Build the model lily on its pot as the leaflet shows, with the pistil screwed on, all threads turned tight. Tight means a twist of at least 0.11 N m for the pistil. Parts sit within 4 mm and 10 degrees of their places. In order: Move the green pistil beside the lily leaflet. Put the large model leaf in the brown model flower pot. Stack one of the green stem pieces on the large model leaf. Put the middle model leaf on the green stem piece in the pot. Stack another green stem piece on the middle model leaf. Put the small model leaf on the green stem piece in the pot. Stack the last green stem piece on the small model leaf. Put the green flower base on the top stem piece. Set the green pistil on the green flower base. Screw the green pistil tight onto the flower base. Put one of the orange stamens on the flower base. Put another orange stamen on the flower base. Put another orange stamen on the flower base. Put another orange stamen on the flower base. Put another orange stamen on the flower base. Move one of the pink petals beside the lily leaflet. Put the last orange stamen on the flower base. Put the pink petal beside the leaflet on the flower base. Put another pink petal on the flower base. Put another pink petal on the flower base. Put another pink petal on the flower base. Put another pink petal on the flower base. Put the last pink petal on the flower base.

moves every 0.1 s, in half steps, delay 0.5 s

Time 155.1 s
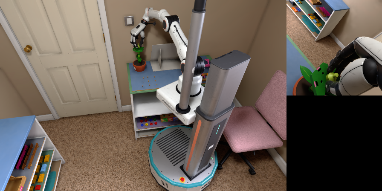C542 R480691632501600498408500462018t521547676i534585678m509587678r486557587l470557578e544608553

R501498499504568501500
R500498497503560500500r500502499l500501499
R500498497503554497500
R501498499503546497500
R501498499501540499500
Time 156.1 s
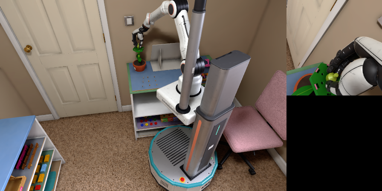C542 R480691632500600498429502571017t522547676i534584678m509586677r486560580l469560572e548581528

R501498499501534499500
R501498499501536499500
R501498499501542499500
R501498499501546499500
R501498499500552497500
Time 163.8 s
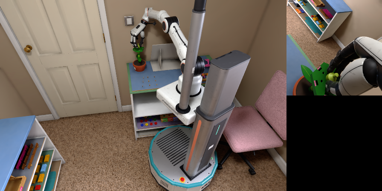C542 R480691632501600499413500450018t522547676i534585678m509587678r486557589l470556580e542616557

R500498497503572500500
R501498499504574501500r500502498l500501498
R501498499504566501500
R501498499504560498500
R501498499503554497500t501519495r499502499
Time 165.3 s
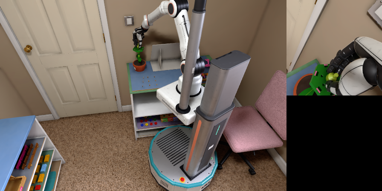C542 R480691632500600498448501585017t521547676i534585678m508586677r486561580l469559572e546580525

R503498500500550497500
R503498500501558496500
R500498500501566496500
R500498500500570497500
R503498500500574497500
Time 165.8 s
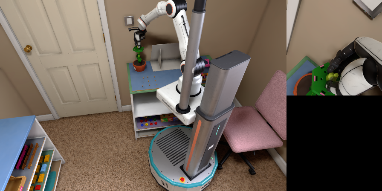C542 R480691632499600498481502598017t521547676i534585678m508587677r486561580l469559572e542580523

R503498500500574497500
R501500499500572497500
R503500500497572497500
R501498499497570497500
R501500499499558499500
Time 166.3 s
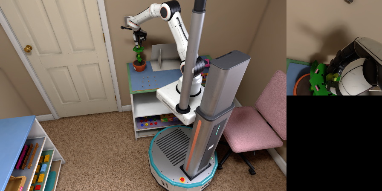C542 R480691632499600499540501592017t521547677i534585678m508586677r486561580l469559572e532587527

R503500497499542499500t502514496i499492498m500493498
R504498498497522500500t501505499i500498499m500498499
Rt500499500i500501500m500501500
Rt500499500i500502500
R503500497t500499500i500502500m500502500
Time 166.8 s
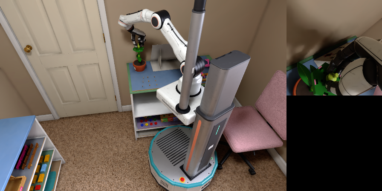C542 R480691633500600500585500552017t521547676i534585678m508587677r486561580l469559572e522602535

Rt500499500i500503500m500502500
Rt500497500i500504500m500504500
Rm500502500
Ri500503500r500499501l500499501
Rr500499502l501498505
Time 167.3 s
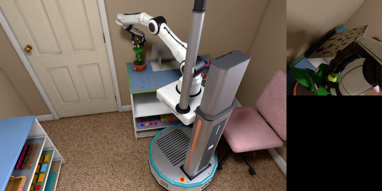C542 R480691633500600499594500534022t521544677i534587678m508588678r486561580l469559572e518610540

R503498497500496500500t501500500r501497509l500498504
R503498500500478500500r500499506l501498507
R503496500500456500500r500499504
R503496497500438500500r500500503l501500504
R503496497501426501500r500500503l501500502
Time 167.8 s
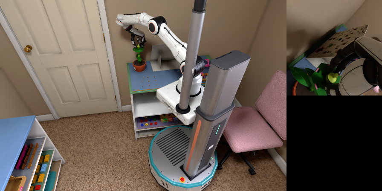C542 R480691632500600499594500534029t521541677i534591678m509591678r486560581l469558574e518610540

R503496497501420501500r500500503l500500502
R503496497501418501500r500500503l500500502
R503496497502416504500l500500502
R503496497502422504500r500499502
R504494498502436504500r500499502l501499501
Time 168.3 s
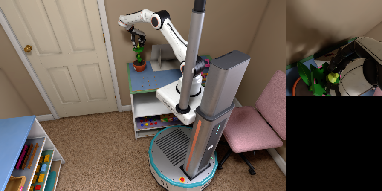C542 R480692632501600498570500571029t521541677i534592678m509591678r486558590l470556581e525595532

R504496498500442503500
R504496498500444503500
R503496500502450504500
R503496500502462504500
R503498500500466503500
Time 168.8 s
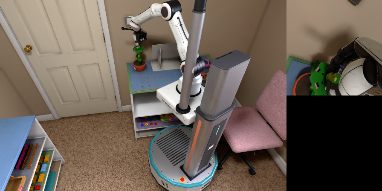C542 R480692632502600498505502600029t521541677i534592678m509591678r486557593l470556584e538582524

R503498500500466503500
R504496501500466503500
R503496500500464503500
R503498500499464501500
R503498500499464501500
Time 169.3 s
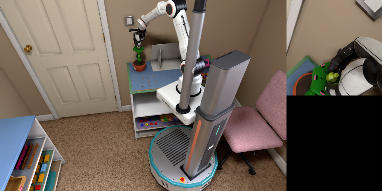C542 R480692632501600499463502593029t521541677i534592678m509591678r486557594l470555585e544580524

R503498500500464503500
R503496500499462504500
R503498500497462503500
R501498501499460501500
R501498499500450503500
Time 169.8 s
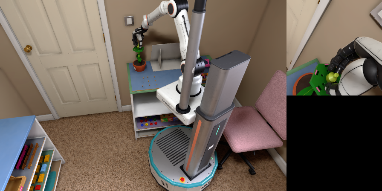C542 R480692632502600499434502575029t521541677i534592678m509591678r486557594l470555585e547581527

R501496499499438504500
R503498500497432503500
R503500503497430500500
R503500500497426500500
R503498500499426501500
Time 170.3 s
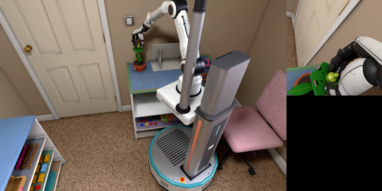C542 R480692632501600500410501544029t521541677i534592678m509591678r486557594l470555585e548585534

R503498500496432502500
R501500499497444500500
R501502499497470500500
R501498496496490499500
hold
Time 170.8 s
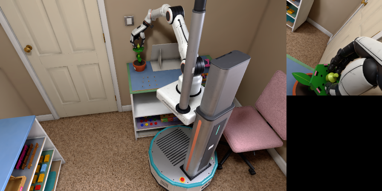C542 R480691632500600501402501478029t521541677i534592678m509591678r486557594l470555585e546601549

hold
hold
hold
R500498500
Rt500504500i500497500m500497500
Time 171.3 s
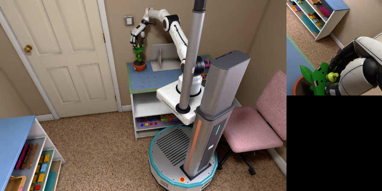C542 R480691632500600499412500453029t521541677i534592678m509591678r486557594l470555585e543614556

Rt500506500i500495500m500495500
Rt500506500i500495500
Rt500501500i500495500m500495500
Ri500494500m501500500
R501498499t500506498i499498499m500498499r500500499
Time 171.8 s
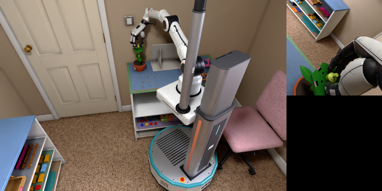C542 R480692632500600499412500453029t521541677i534592678m509591678r486557594l470555585e543614557

Rt501515496i499496498m500495498r500501496l500501497
Rt501518495i498495497m499494497r500500496l501500496
R501496499501502501500t501516496m500494497r500500496l501501496
R500496497501514501500i499493498r500500496l501501496
R500496497500530500500t501514496r499500496
R500496497500550500500t501515495i499492498m500493497r499501496l500501497
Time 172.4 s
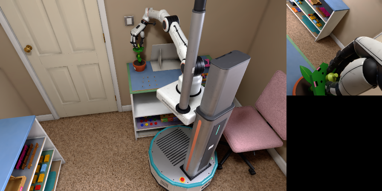C542 R480692633500600499412500453019t521545677i534586678m509587678r486557593l470555584e543615557

R500496497503564500500t501517495i498492498m499492497r500501496l500501497
R501496496503570500500t502519494i498491497m499491497r500501496l500501497
R500496497501572501500t502520494i498490497r500501496l500501497
R500496497503572500500l500501497
R500496497503570500500r499502498
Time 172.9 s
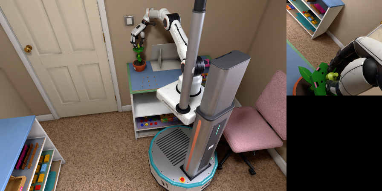C542 R480692633501600498407500464018t521547677i534586678m509586678r486557587l470557578e544609554

R500496497504564501500
R500498497504556498500
R500498497503550497500i498491497r500502499
R500498497504544498500
R501498499503536500500
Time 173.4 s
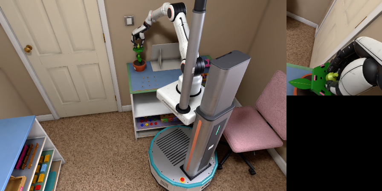C542 R480692632501600497406502534017t522547677i534586678m508586678r486558581l469559573e548587536

R501498499501534499500
R500498500501536499500
R499498499503534497500
R501498499501534499500
R500498500500534497500
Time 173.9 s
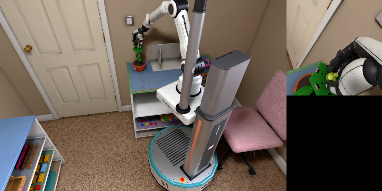C542 R480692632500600498431501572017t522547677i534586678m508586678r486561580l469559572e548581528

R500498500500536497500
R500498500501540499500t500520494
R500498500501546499500
R500498500501550496500
R500498500501560496500
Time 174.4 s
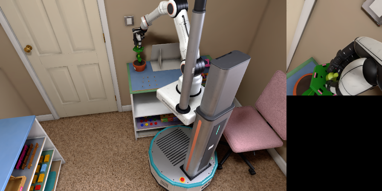C542 R480692632499600499461501592017t522548677i534586678m508586678r486561580l469559572e545580524

R500498500500568497500
R501498501500570497500
R501498501500570497500
R501498501500572497500
R500498500500572497500
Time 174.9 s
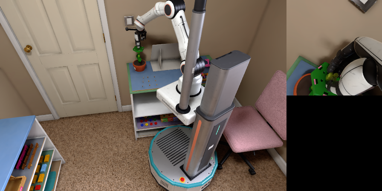C542 R480692632500600498502502600017t521547677i534586678m508586678r486561580l469559572e539582524

R501498501498572496500
R503498500498568496500
R503498500499554499500
R503498500499536499500t501513496i499494498m500494497
R503498500499518499500t500503499i500499499m500498499
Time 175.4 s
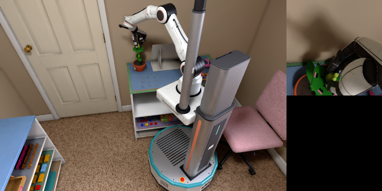C542 R480692632499600500564501577017t521547677i534586678m508586678r486561580l469559572e526593531

R503498500t500499500i500501500m500501500
Rt500499500i500501500m500501500
Rt500498500i500502500m500502500
Rt501498500i500503500m500502500
Rt501495500i500505500m500505500r500499502l500499502
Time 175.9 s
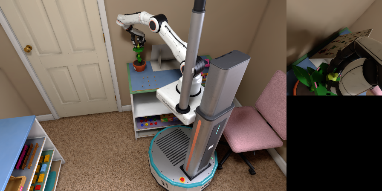C542 R479692632501600500593499538017t521547677i534586678m508586678r486561580l469559572e518609539

Rt501497500i500503500m500503500r500500505l501496504
Rr500498505l501498507
Rr500497509l501499504
R503498497500492500500l501500503
R504498498500474500500r500501505l500500502
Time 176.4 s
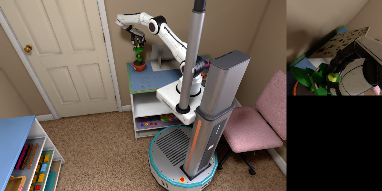C542 R480691633501600499593499537024t521544677i534589678m508589678r486561580l469559572e518609539

R503496500500452500500r500500503l500500502
R503496497499436501500r500500503l500500502
R501496496500428503500m501500500l501500502
R503496497501422501500r500499501l501500502
R503496497501416501500l501500502
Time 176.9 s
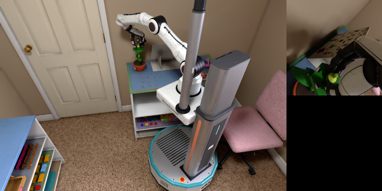C542 R480692633501600499591499542029t521541677i534591678m508592678r486557590l470556579e520606537

R503496497502416504500l500500502
R504496498502426504500
R504496498502434504500
R503498497500440503500
R504496498500448503500
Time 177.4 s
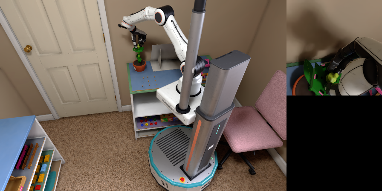C542 R480692632502600498547501588029t521541677i534591678m509592678r486557594l470556583e532587527

R503496500500458503500
R503496500500466503500
R504498498500466503500
R503498500500466503500
R504498501500466503500
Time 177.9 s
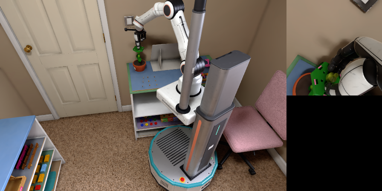C542 R480692632502600498488502599029t521541677i534591678m509592678r486557594l469556584e541581523

R503498500500466503500
R503498500500464503500
R501498499497464503500
R503498500497464503500
R501498501500464503500
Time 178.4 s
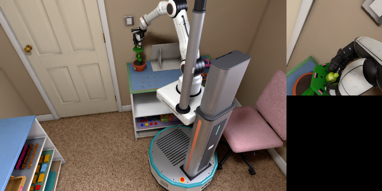C542 R480692632502600499454502589029t521541677i534591678m509592678r486557594l469556584e545580524

R501498501500462503500
R501498499499454501500
R503496500499442501500
R503498500497434503500
R503500500497430503500
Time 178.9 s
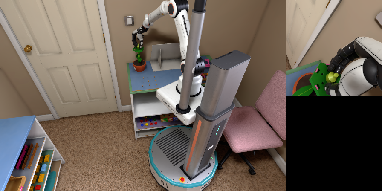C542 R480692632502600499425501566029t521541677i534591678m509592678r486557594l469556584e548582530

R501500499499426501500
R503498500497422500500
R503500500496432502500
R501502499494448500500
R501500499496470499500
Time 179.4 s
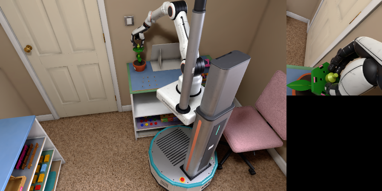C542 R480691632501600500402501520029t521541677i534591678m509592678r486557594l469556584e548591541

hold
hold
hold
hold
hold
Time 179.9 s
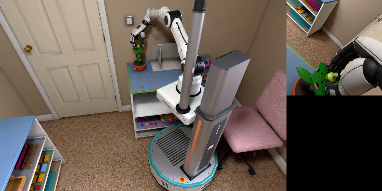C542 R480692633500600500408500461029t521541677i534591678m509592678r486557594l469556584e544610554

R501496496
Rt500504500i500498500m500497500
R500496497t500506500i500496500m500494500
Rt500506500
Rt500506500i500496501m500494500
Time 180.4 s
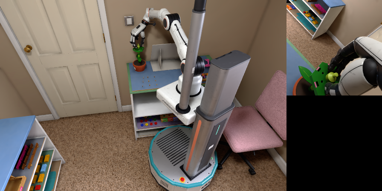C542 R480692633501600499409500459029t521541677i534591678m509592678r486557594l469556584e543611555

Rt500500499i500496500m500499499
Rt500500499i500494500
Rt500503499i500498499m499498499
Rt501512498i499497499m499494499r500501499l501500499
Rt501518496i499495498m499492498r500500496l501501496
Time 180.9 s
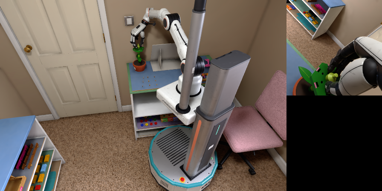C542 R480691632501600499409500460021t522545677i534588678m509587679r486557594l469556584e543611555

Ri499493498m500492497r500500496
R500498497501502501500r500500496l501501496
R500498497500516500500i498493498r500500496l501501497
R500498497500532500500t501516495r500500496l500501497
R500500497500552500500t501518494i498492497m499491496r500501496l500500497
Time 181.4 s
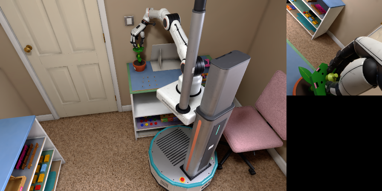C542 R480691632501600499409500460018t522546677i534585678m509586678r486557593l470556584e543611555

R500498497501568501500t501520494m499490496r499501496l500501497
R501498496503576500500t502522493i498491497r499501496l500501497
R501498496503576500500m500490496r499501496l500501497
R500498497503574500500l500501497
R500498497503568500500t502522493r500502498
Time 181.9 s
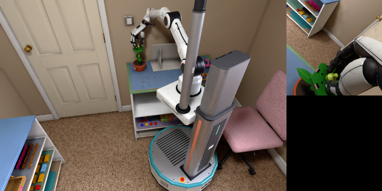C542 R480691632501600498403500475017t522547677i534584678m509586678r486557586l470558578e546602550

R500498497503558500500
R500498497504548498500
R500498497504544498500r499502499
R501498499501542499500
R501498499501538499500
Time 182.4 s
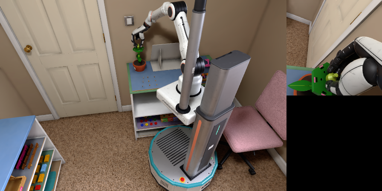C542 R480691632500600497410501544016t521547677i533584678m509586678r486558581l469559573e548585534

R501500499501534499500
R500500497501532499500
R501498499501534499500
R500500497500536497500
R500500497500536497500
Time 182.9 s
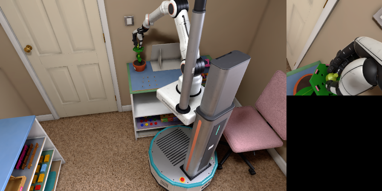C542 R480691632500600498438501578016t522547677i533584678m509586678r485561579l469560572e547580526

R501498499501538496500
R501500499500538497500
R501500499501550499500t501521494i499490497
R501498499501564499500
R501498499501572496500
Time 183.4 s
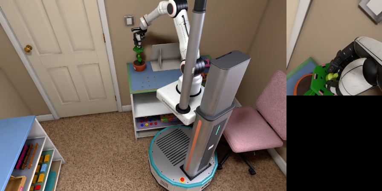C542 R480691632499600498466501594016t521547677i533585678m509586678r485561579l469560572e544579523

R500500500500576497500
R500500500500574497500
R501500499498576496500
R501500499498576496500
R503500500499574499500
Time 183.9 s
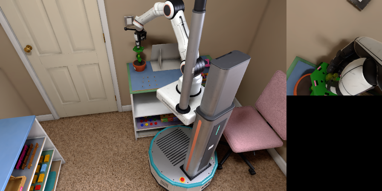C542 R480691632499600499514501599016t522548677i534585678m509586678r485561579l469560572e537583524

R503500500499564499500
R501500499499548499500t501519494i498491497m499490496
R501500499499528499500t500509498i499496499m500495499
Rt500499500i500501500m501500500
Rt500499500m500501500
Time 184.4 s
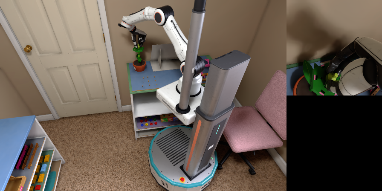C542 R479691632500600500575500566016t521548677i534584678m509586678r485561579l469560572e523598533

Rt500498500i500502500m500502500
Rt500498500i500502500
Rt500496500i500504500m500504500
Rt500495500i499506500m500505499r500498506l501498505
Rt500497500m500503499r500498505l500498504
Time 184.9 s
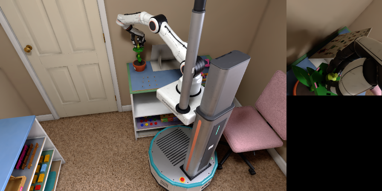C542 R479691632500600500592500540019t521546677i535586678m510587679r485561579l469560572e519607538

Rt500499499i499502499m500500499r501497509l500497508
Ri500499500r501500506l500500505
R504496498500486500500r500500505l500501504
R504496498500464500500r500500503l501500502
R503496497500446500500r500500503
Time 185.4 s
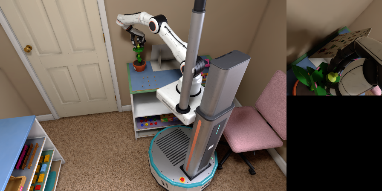C542 R479692632501600499592500540028t521542677i534590678m509592679r485560581l469559573e519607538

R503498497501432501500r500500502l501499501
R503496497501424501500r500499502l501499502
R503496497501420501500
R503496497500418503500
R504496498500420503500
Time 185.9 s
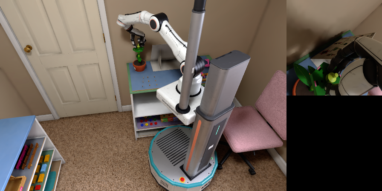C542 R480692632501600499583500556029t521541676i534591678m509592678r486558591l469557582e523599534

R504496498502430504500l500500501
R503498497502436504500
R504496498502446504500
R503496500500458503500
R503496500500464503500
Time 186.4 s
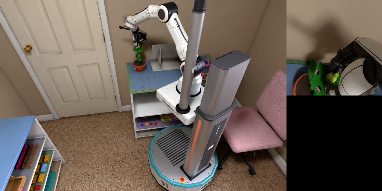C542 R480692632502600498523502597029t521541676i534591678m509592678r486557594l470556584e537583525

R504498498500466503500
R504498498500466503500
R503498500500466503500
R503496500500466503500
R503496500499466501500
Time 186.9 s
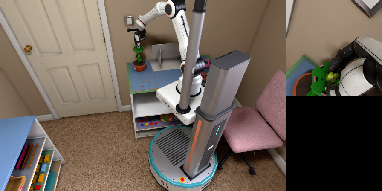C542 R479692632502600499472502596029t521541676i534591678m509592678r486557594l470556585e544580524

R501498499499466501500
R503500500500464503500
R503498500500464503500
R503498500499462501500
R500498500497452503500
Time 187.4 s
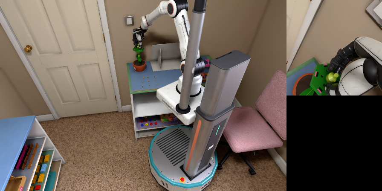C542 R480691632501600499443501582029t521541676i534591678m509592678r486557594l470556585e547580526

R501498499497444503500
R503498500499440501500
R501498499499432501500
R500500500497422503500
R503500500497426503500
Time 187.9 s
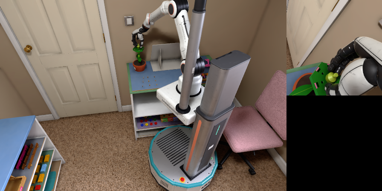C542 R480692632502600500418502557029t521541676i534591678m509592678r486557594l470556585e548584532

R504500501497438500500
R501498499497460500500
R500500497497482500500
hold
R501498496497500500500
